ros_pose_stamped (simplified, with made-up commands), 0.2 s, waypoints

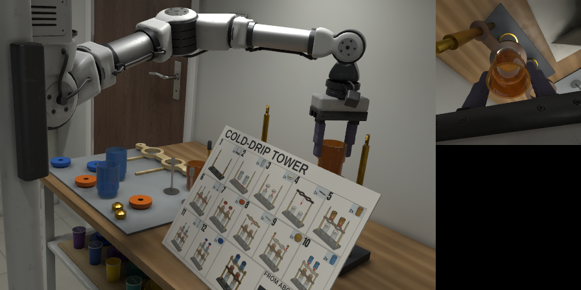R 736 -327 242, 0 0 -100, -77 64 0, 59. Base. Camera -218 -710 548, 77 56 -30, 60 -79 8
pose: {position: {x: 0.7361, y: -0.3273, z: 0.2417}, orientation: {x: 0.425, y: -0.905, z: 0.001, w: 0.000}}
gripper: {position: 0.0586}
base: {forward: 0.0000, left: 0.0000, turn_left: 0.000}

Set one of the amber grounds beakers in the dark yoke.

pose: {position: {x: 0.7361, y: -0.3273, z: 0.2357}, orientation: {x: 0.425, y: -0.905, z: 0.001, w: 0.000}}
gripper: {position: 0.0487}
